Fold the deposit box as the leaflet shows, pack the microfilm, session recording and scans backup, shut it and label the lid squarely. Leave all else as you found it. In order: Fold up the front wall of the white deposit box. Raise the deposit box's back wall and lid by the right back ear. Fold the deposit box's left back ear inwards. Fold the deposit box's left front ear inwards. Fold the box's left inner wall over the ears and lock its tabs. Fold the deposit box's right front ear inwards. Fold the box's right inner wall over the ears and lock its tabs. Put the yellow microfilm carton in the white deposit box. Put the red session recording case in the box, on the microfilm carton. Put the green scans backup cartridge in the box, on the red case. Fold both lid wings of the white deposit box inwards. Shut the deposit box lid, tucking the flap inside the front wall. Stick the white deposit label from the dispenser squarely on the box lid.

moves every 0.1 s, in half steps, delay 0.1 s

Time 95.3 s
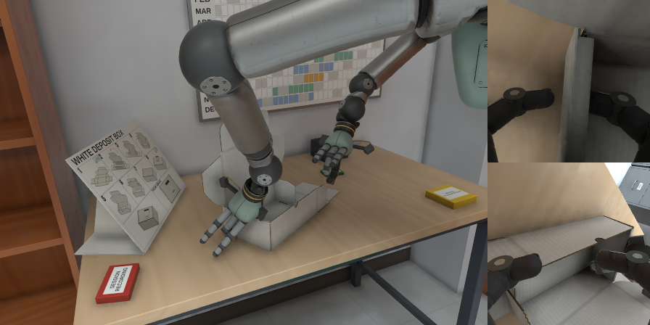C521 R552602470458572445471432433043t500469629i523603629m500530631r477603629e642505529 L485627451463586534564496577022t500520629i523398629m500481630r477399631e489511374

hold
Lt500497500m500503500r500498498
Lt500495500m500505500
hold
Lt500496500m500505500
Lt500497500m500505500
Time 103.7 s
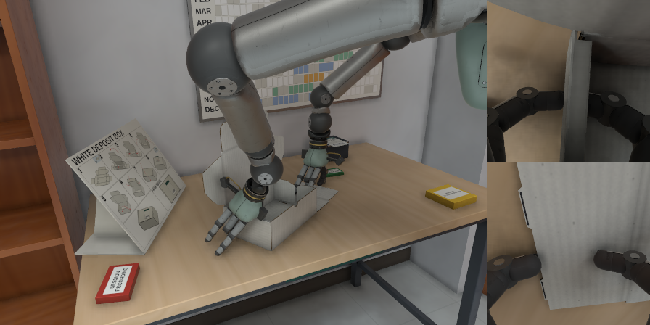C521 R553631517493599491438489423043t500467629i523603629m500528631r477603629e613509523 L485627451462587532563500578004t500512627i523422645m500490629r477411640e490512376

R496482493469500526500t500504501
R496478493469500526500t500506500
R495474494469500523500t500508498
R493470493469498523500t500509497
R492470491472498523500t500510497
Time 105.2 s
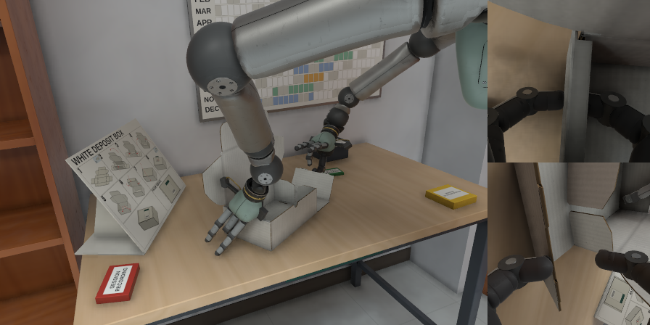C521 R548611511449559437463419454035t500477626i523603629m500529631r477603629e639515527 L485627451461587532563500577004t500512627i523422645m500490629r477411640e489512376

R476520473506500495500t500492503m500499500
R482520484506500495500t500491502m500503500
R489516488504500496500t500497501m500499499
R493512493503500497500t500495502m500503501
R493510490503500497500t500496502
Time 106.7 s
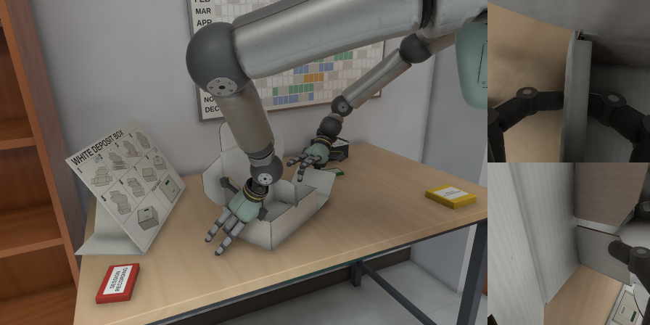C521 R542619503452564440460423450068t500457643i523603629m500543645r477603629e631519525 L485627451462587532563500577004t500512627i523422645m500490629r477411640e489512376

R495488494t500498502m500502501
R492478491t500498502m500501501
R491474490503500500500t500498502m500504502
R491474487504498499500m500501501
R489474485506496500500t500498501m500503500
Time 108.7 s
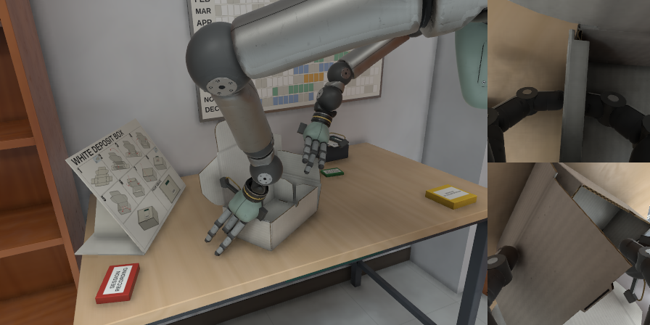C521 R538599484460582458509458410091t500445645i523603629m500553647r477603629e629500529 L485627451462587531563500577004t500512627i523422645m500490629r477412640e489512376

R501500483526474511500t500500501
R502506485525472510500t500500501
R502508487527472508500t500501500e475486496
R500510489527474508500
R500510489527474508500
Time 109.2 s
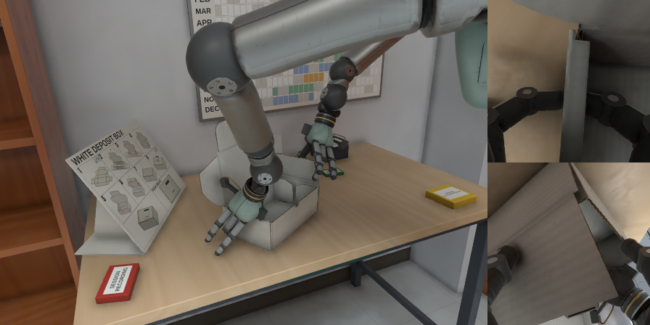C521 R539600481461587469536483408092t500444645i523603629m500554647r477603629e625497529 L485627451462587531563500578004t500512627i523422645m500490629r477412640e490512376

R502510490527472508500
R500510492527472508500
R500510492527474508500
R499508493527472508500
R499510496527474508500t500499500m500501500e492512497
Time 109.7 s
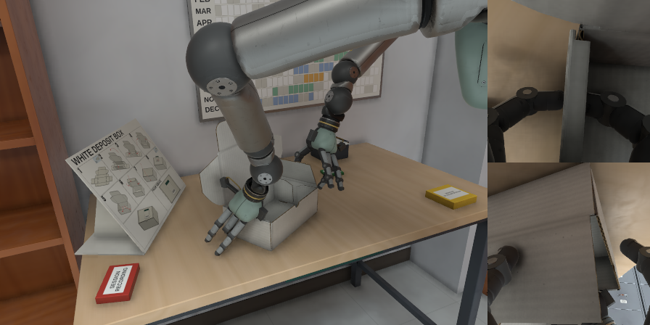C521 R540603479460590481558509419092t500445645i523603629m500554647r477603629e620495527 L485627451462587531563500578004t500512627i523422645m500490629r477412640e490512376

R496512493528476507500e486520494
R492516488531480507500t500498500m500502500e467514487
R485520487534486507500
R482522484534490507500m500501500
R488516487522494504500
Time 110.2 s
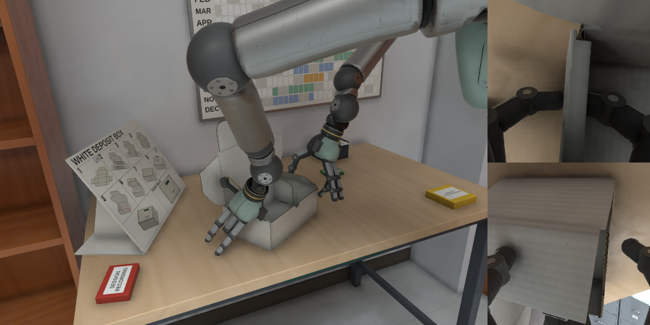C521 R538607477455589500569535437095t500442645i523603629m500555647r477603629e614498525 L485627451462587531563500578004t500512627i523422645m500490629r477412640e490512376

hold
Rt500501500
hold
hold
R493506495503496494500t500505500m500497500
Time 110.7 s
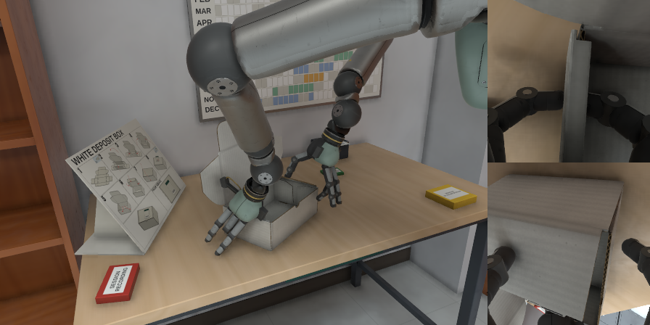C521 R537608477454589505570540440096t500441645i523603629m500555647r477603629e609500523 L485627451461587531563500578004t500512627i523422645m500490629r477412640e490512376

R490512492508492490500t500507501i500498502m500491501r500498502
R488512492509490489500t500516501i500496504m500477500r500495504
R485512495510490488500t500519501i500494505m500474499r500494505
R486512497509492483500t500527498i500494505m500467494r500494505
R484514501508494479500t500524498i500494505m500468494r500494505
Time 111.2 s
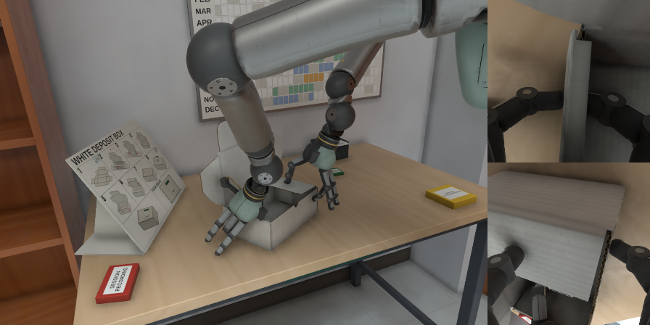C521 R536610475461592508577538449072t500452645i523598633m500541647r477598633e602499519 L485627451461587531563500578004t500512627i523422645m500490629r477412640e490512377

R481520503504498472500t500517497i500494505m500477495r500494505
R481522503500502465500t500507499i500494504m500488498r500495504
R481522503499504460500t500498500i500499500m500498500r500499500 L506530495504504499500
R483522505500508462500t500490501i500505496m500509502r500506495
R488518511504516466500t500483501i500511492m500518502r500509493
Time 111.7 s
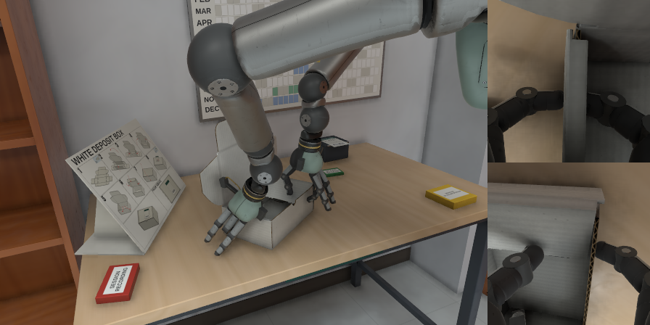C521 R533615475489599510585514450045t500468644i523592638m500530645r477592638e587500509 L485627451461587531562500578004t500512627i523422645m500490629r477412641e490512377

R495514513508524471500t500486501i500510492m500514501r500510492
R501510513510526472500t500484500m500513500
R502506511511528474500t500490500i500502498m500503500
R502504511514528477500t500489500i500502498m500504500r500501499
R505504512514526482500m500501500
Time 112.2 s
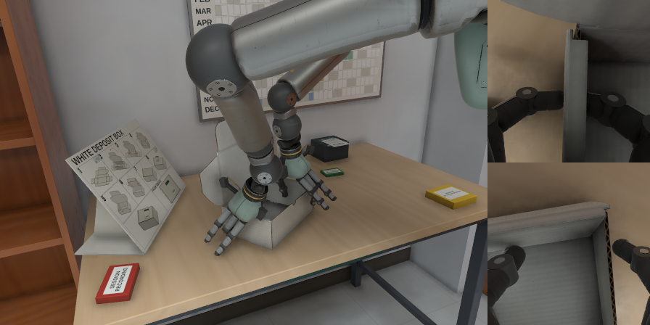C521 R533618478518597516574498433079t500450645i523601631m500547647r477603629e574504494 L485627451461587531562500578004t500512627i523422645m500490629r477412640e490512377

R508502509512510492500t500490499m500505500
R515502511508492500500t500493499i500503497m500502500
R519504512507484505500t500490499m500505500
R519504515507482505500t500493499m500502500
R516504515507482505500t500491499m500505500e505486512
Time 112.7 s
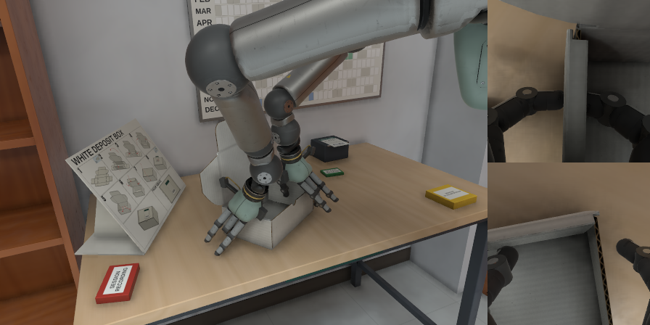C521 R535619478521595524575500434091t500443645i523601631m500552647r477603629e571506489 L485627451461587531562500578004t500512627i523422645m500490629r477412640e490512377

R516502515506480503500t500489499m500507500
R515502519504474502500t500488498m500507499
R516502523501468501500t500494499m500501500
R514500525499464501500t500495499m500502500
R509500524499466501500t500499500m500499500e519490529
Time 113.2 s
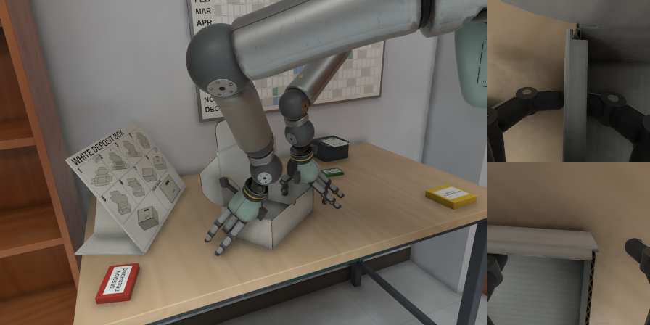C521 R539619481511595530590503456106t500434644i523601631m500558647r477603629e572503492 L485627451461587531562500578005t500512627i523422645m500490629r477412640e490512377

R505502523501472501500t500501500m500499500e516494523 L505528493
R501502518503478503500t500504501i500502498e512498516
R498504518504480504500t500508501m500497500e515508516
R498504515503482503500e518510519
R500502511501488501500e512510513
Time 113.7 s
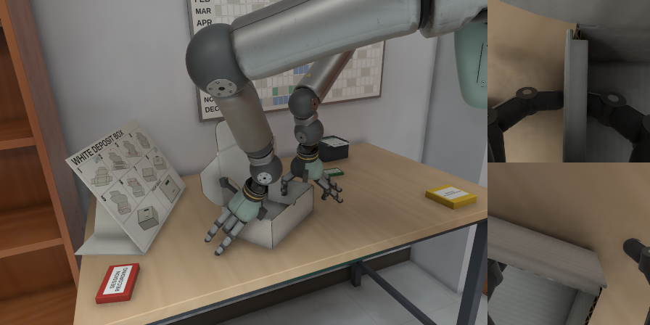C521 R539620486501594534598506480100t500438644i523600631m500556647r477603629e576501498 L485627451461587531562500578004t500512627i523422645m500490629r477412640e490512377

Rt500504501
Rt500504501
Rt500506502i500502498m500490501r500499501
R501502504t500513502i500499501m500478500r500494505
R500504508501494501500t500523501i500496503m500466497
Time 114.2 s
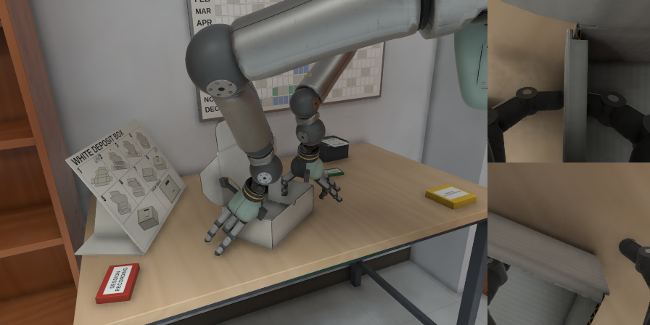C521 R539619486499594534598507484091t500441645i523600632m500550647r477602630e578502499 L485627451461587531562500578004t500512627i523422645m500490629r477412640e490512377

R501504513501484501500t500528499i500493505m500466493r500494505e512504513
R502506514503482500500t500519499i500493505m500486497r500494505e516506518
R502506514503482500500t500494499i500507494m500518501r500505495e518512516
R502506514503482500500t500495500i500508494m500518503r500505496e518512516
R499506514503484500500t500498500i500508493m500518501r500507494e515510513
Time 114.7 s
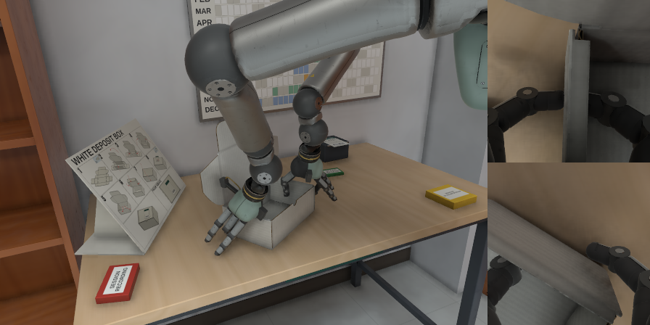C521 R537620488492593536600508499059t500452645i523597634m500529645r477597634e580503502 L485627451462587531563500578004t500512627i523422645m500490629r477411640e490512377

R494506514504482499500t500506500i500502498m500502499r500502498e508508506
R491504514504482499500t500512499i500497502m500491497r500497502e504500504
R492506512506484500500t500520498i500497503m500477494r500496504e505502506
R492508512506484500500t500521497i500496503m500477493r500495504e508510506
R494510514504482499500t500522497i500496503m500479493r500495503e511510509
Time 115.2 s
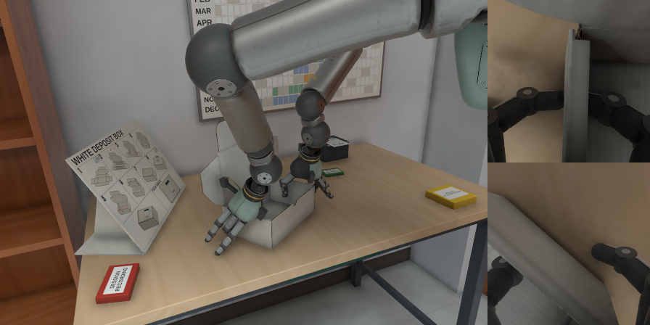C521 R535621491486592538598508516047t500458645i523596635m500523642r477596635e582504504 L485627451462587531563500578004t500512627i523422645m500490629r477411640e490512377

R497512514504482499500t500516497i500494504m500490497r500494505e512510510
R498512515504482499500t500501494i500508494m500513493r500508493e515514511
R496514517504482499500t500507482i500508494m500514494r500511492e514514509
R494514517504484499500t500502483m500515495r500510492e510508508
R492512515504484499500t500500488i500504496m500509498e510508508
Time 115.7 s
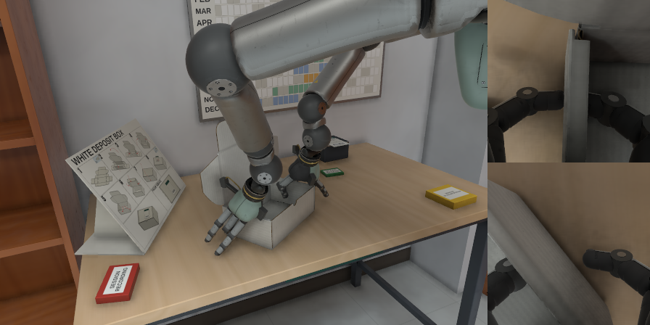C521 R532623493480590538594507533036t500467635i523599633m500521632r477599632e584507505 L485627451462587531563500578004t500512627i523422645m500490629r477411640e490512377

R491506511504480496500t500500493i500503497m500507499r500502498e508506506
R490502509506478495500t500500502m500498499e508506506
R488500508507476496500t500500511i500499500m500489497r500498501e506504503
R490500507507476496500t500504511i500494505m500482493r500494505e506504503
R490500504506478495500t500511506i500494505m500479490r500494505e501500501
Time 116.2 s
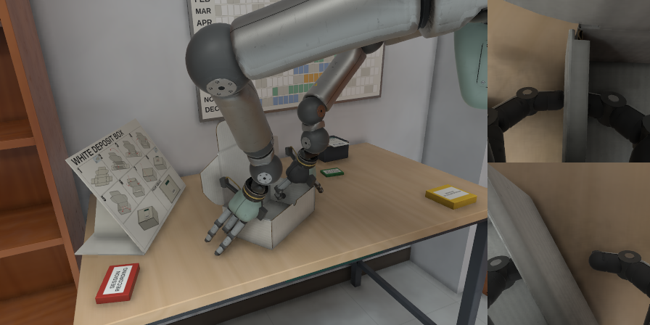C521 R529625496476589538586501551038t500465633i523600631m500521629r477601630e586509506 L485627451462587531563500578004t500512627i523422645m500490629r477411640e490512377

R489502502506478495500t500513500i500494505r500494505e501502501
R489502502506478495500t500512499i500494505m500492497r500494505e501502501
R489502502507478493500t500508499i500493505m500499501r500493505e504508502
R489502502507476493500t500492501i500508493m500514509r500508493e503506500
R489504502506478495500t500506493i500510492m500514510r500510492e503506500
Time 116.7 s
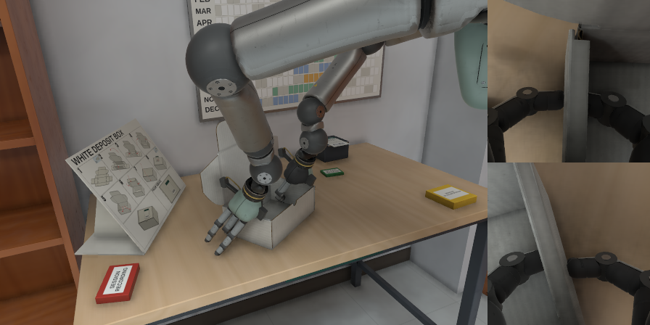C521 R526625496473588538573493568013t500476636i523591638m500506623r477592638e586510506 L485627451462587531563500578004t500512627i523422645m500490629r477411640e490512377

R491502502506480495500t500508490i500510492m500513508e500502500
R493500501504482496500t500512488m500504502
Rt500509491m500499499
R499500501501496499500t500507494
R501500501t500506496
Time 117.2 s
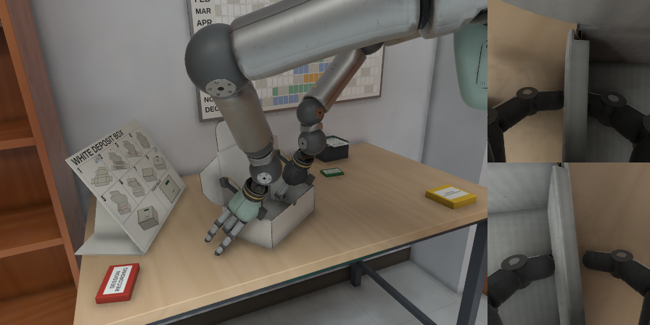C521 R524625496470588538562488577020t500481627i523602629m500518631r477603629e586509506 L485627451462587531563500578004t500512627i523422645m500490629r477411640e490512376

Rt500499501m500496500
Rt500498503m500495500
Rm500495500
Rt500499501m500495500
Rm500495500
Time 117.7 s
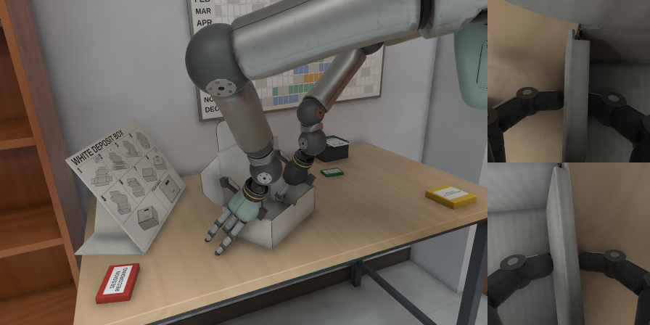C521 R525625496470588538562488578017t500479629i523602629m500513631r477603629e586509506 L485627451462587531563500578004t500512627i523422645m500490629r477411640e490512377

Rm500495500
Rm500495500
Rm500495500
Rt500507498i500498502m500492495r500498502
Rt500513494i500494505m500485488r500495504
Rt500518491m500479482r500494505
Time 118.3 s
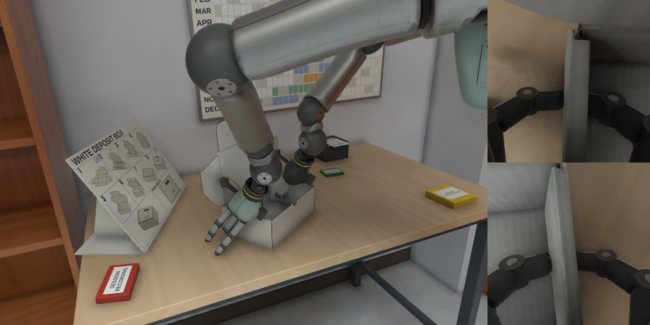C521 R525625496470588538562488578011t500478629i523602629m500507631r477602629e586509506 L485627451462587531563500578004t500512627i523422645m500490629r477411640e490512377

Ri500494505m500481485r500494505
Rt500515492i500494505m500480486r500494505
Ri500493505m500479486r500494505
Ri500493505r500493505
Rt500514491
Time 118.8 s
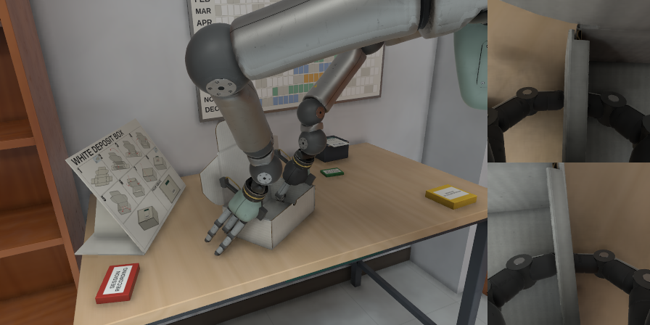C521 R525625497470588538562488577004t500484628i523593637m500505629r477594637e586509506 L485627451462587531563500578004t500512627i523422645m500490629r477411640e490512376

Ri500495503
R497502497498498504500r500498501
R499506499494496508500r500497501e526508520
R499508499491496511500i500497502r500497502
R499512499491496514500i500497502r500496502e537512526
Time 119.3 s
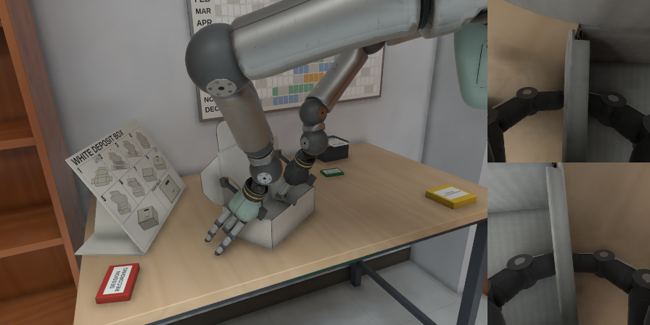C521 R525626497467588536561491578004t500484629i523586642m500505629r477587641e589510508 L485627451462587531563500578004t500512627i523422645m500490629r477411640e490512377

R499516499492496510500r500495503e532520517
R499522499i500500499m500479486r500498501e520524507
R499530499500498500500i500501499r500498501e507528496
R500536497i500500499m500478486e503532492
R500538497503500497500i500496502e500534489
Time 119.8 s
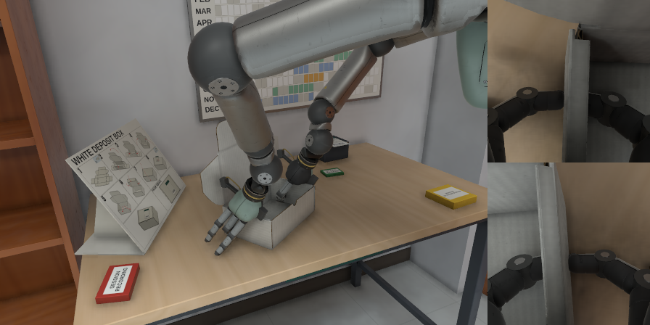C521 R524626497460587530560499580004t500484627i523583643m500506628r477584643e596512513 L485627451462587531563500578004t500512627i523422645m500490629r477411640e490512377

R500536497504500496500
R500536497506500497500i500495502r500497501
R500536497507500496500
Rt500507497i500499500m500488494r500499500
Rt500501500i500503499m500499500
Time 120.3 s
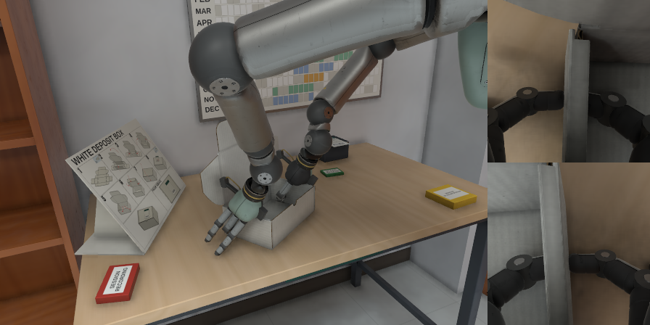C521 R524627497462587531559497581004t500484627i523578645m500506628r477582643e596514512 L485627451462587531563500578004t500512627i523422645m500490629r477411640e490512377

Rt500499500r500502500
Rm500500499r500501500
Rt500498500m500500499
R500530500t500498500
Rt500496500m500502500
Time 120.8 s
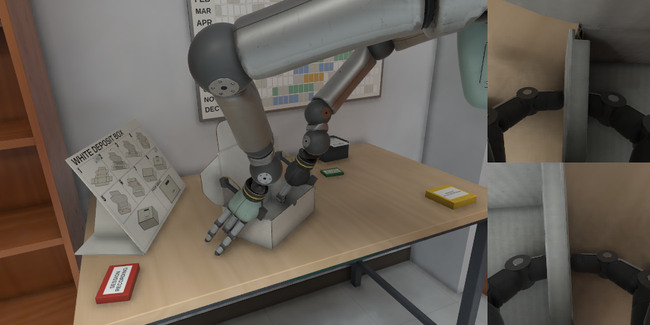C521 R524627496464588530558496581007t500483627i523581644m500508629r477585642e595514512 L485627451462587531563500578004t500512627i523422645m500490629r477411640e490512377

Rt500497500r500498501
R500528500508504506500t500499500m500502500
Rt500501500m500501500
Rt500502500r500497501
Rt500503500r500497502
hold
Rr500497502
hold
Rr500496502
R500530500510502505500
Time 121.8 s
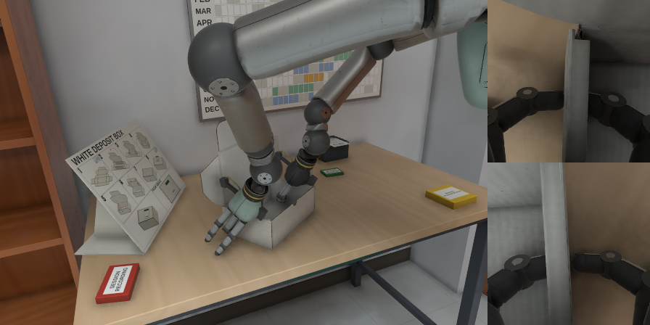C521 R524627496464589530559496581010t500483627i523581644m500510629r477584642e595514512 L485627451462587531563500578004t500512627i523422645m500490629r477411640e490512377

R500530500513502502500
R499530499514504501500
R497528500515504502500
R497528500517504501500t500501499
R499530499518504499500r500499500
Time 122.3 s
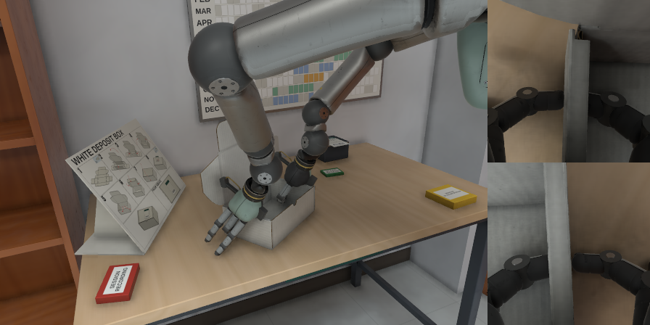C521 R525628496467589532558492581010t500482627i523581644m500510629r477581644e593515510 L485627451462587531563500578004t500512627i523422645m500490629r477411640e490512377

R497530497517504501500t500502499r500502499
hold
Rt500503499
hold
hold
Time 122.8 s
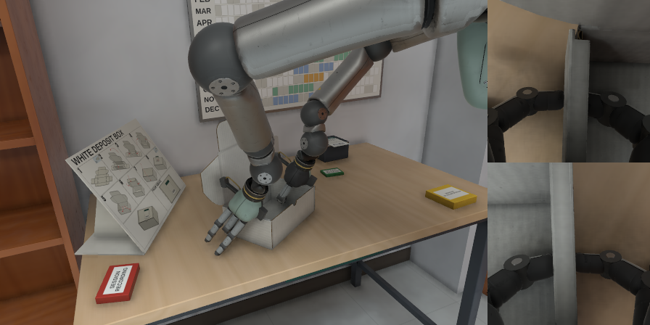C521 R525628496468588534556489582010t500482627i523581644m500510629r477583643e592515509 L485627451462587531563500578004t500512627i523422645m500490629r477411640e490512377

R497522497510506508500t500501499i500502499m500503500r500503498 L505524493506502497500t500493497m500512494
R496516496504508513500t500498500i500512493m500508501r500511493 L506516495509502498500t500499500m500501500r500499500e497516473
R497510494501508516500t500498501i500514492r500512492 L509512495510502496500t500501500m500500501e496518466
R497502494501506516500t500497502i500513491m500506502r500512491 L509506495512502495500m500499500e496514466
R499498493499504514500i500510492m500503501r500510492 L509500495513502496500t500501500
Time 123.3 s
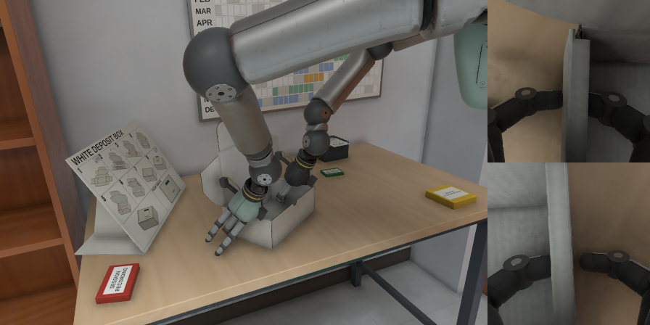C521 R524627496463588530558497581018t500481627i523592637m500517629r477593637e595514512 L485627451463587534563497577006t500513628i523422645m500489630r477409638e489513374

R502486493497504514500i500508493 L510490493513500496500t500502499m500500499
R510452488498502510500i500506495r500505496 L518452487t500506500i500498499m500496499
R519418485501502504500 L525414483506498497500t500508502i500487493m500493500r500498499
R525408483500510503500 L522404477503490494500t500507501i500483490m500493501r500491493
R529416487494520503500 L518416472502478490500t500503501i500484490m500496501r500492494
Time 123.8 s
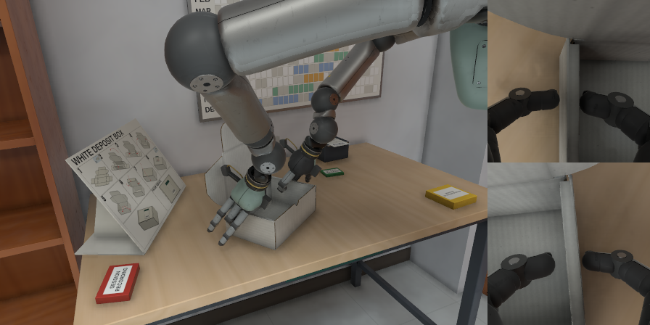C521 R526615493457586528560504580021t500479629i523602630m500519630r477602629e600508517 L489615449465585538563491578018t500519628i523416642m500484629r477410639e486508365

R526440495490528501500 L511442474502468487500i500487491r500493494
R523464501487532498500 L504466478503464486500i500491493r500493494
R521480502486534499500 L502480479502464485500i500494495
R518486502487534501500 L502484479501464486500
R521486502487534501500 L504484478501464486500i500497497r500498498
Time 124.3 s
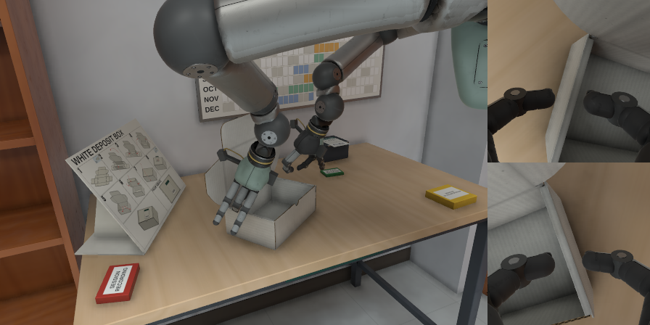C521 R532602492465589529579512560022t500479629i523602629m500519630r477603629e604504520 L491602442466589530535482592022t500521629i523400632m500481630r477399630e484503360

R521486502487532501500 L504486478502464485500
R521486502486534499500 L501486477502462485500
R520486501486534499500 L502486479502464487500i500496497
R520486504486534499500 L502484479502464487500e497484503
R521488505487534501500e507492505 L501484477502464485500i500498498e497480500
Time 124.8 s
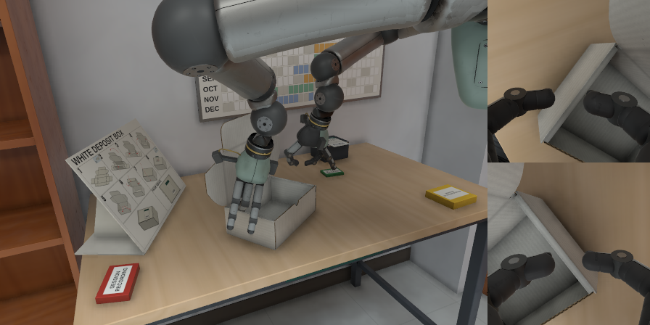C521 R538598493473592527594518530022t500479629i523602629m500519630r477603629e605504521 L491599436469593521500478597022t500521629i523399630m500481630r477398629e484502359

R521486502487534501500e503480506 L501484477502464485500e499486496
R520486501487534501500e500472506 L502486479502464485500
R520484504487532501500e505476506 L502484479501464486500
R520486504486532499500e510478508 L501484477502464487500
R520486504484534501500e511478506 L502484479503464486500
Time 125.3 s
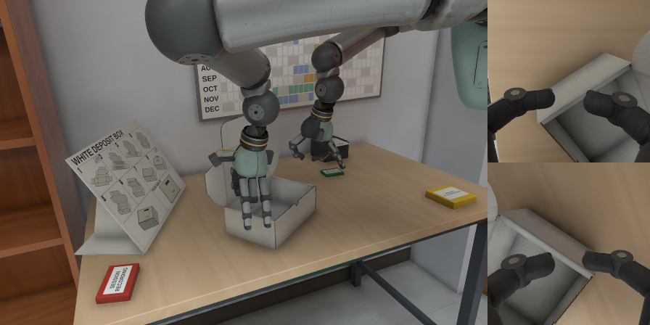C521 R543595494481595523598520497022t500479629i523602629m500519630r477603629e607499522 L491595430476596514464478591022t500521629i523398629m500481630r477398629e484499357

R520486504486534502500e514482506 L501486477502464485500
R521488502486532499500e518490508 L501486477502464485500e498486486
R521484505486534499500e515482508 L502484479502464485500
R521484505487534501500e515478508 L502484479502464485500e499486482
R521486502487532501500e521486508 L501486480502468487500e499476487
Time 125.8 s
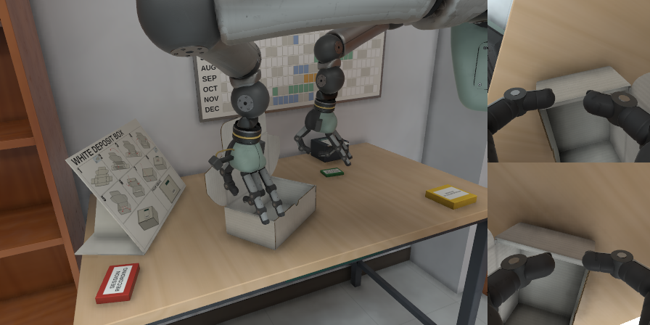C521 R548591496486598515591518464022t500479629i523602629m500519630r477603629e611493525 L491591425486599510433483572022t500521629i523398629m500481630r477398629e483496351

R521486502484534501500e526490511 L501490486502480493500e500476494
R521488505486532499500e527500508 L502498493500492497500e499492499
R513490505493520501500
hold
R501500499500500500500
